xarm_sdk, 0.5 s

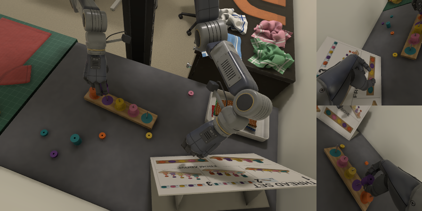R 424 -35 114, 4 1 -100, 99 14 4, 23, tips 14 27 124, 24 64 126, 6 65 125, -10 43 56, -22 42 51. L 599 307 147, -11 2 -99, -64 76 8, 14, tips 15 -26 125, 15 -67 125, 6 -43 74, -10 -40 66, -21 -39 59. Base. Camera 819 173 740, -50 1 -87, -14 99 9
right.set_servo_cartesian([424.0, -35.4, 113.8, 177.8, -0.1, 98.1])
right.set_gripper_position(204)
right.move_thumb(13.9, 26.5, 124.3)
right.move_index(23.8, 63.7, 125.8)
right.move_middle(5.8, 65.3, 124.7)
right.move_ring(-10.2, 42.7, 55.7)
right.move_little(-22.0, 41.9, 50.9)
left.set_servo_cartesian([598.8, 306.7, 146.8, 175.2, -4.1, -139.6])
left.set_gripper_position(123)
left.move_thumb(15.4, -26.5, 124.6)
left.move_index(15.1, -67.2, 125.1)
left.move_middle(6.3, -43.4, 74.0)
left.move_ring(-9.6, -40.4, 65.7)
left.move_little(-21.1, -39.1, 59.3)
base.move(0.0, 0.0, 0.0)

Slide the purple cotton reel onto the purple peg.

right.set_servo_cartesian([424.2, -34.8, 104.3, 178.0, 0.0, 98.0])
right.set_gripper_position(74)
right.move_thumb(15.1, 44.5, 119.3)
right.move_index(21.7, 52.5, 122.7)
right.move_middle(6.5, 58.0, 121.7)
right.move_ring(-10.5, 42.2, 56.3)
right.move_little(-22.0, 41.9, 50.1)
left.set_servo_cartesian([598.7, 306.7, 146.9, 175.2, -4.1, -139.6])
left.set_gripper_position(124)
left.move_thumb(15.3, -26.6, 124.6)
left.move_index(14.9, -67.2, 125.1)
left.move_middle(6.1, -43.4, 74.1)
left.move_ring(-9.6, -40.4, 65.8)
left.move_little(-20.6, -39.1, 59.4)
base.move(-0.1, 0.0, 0.0)
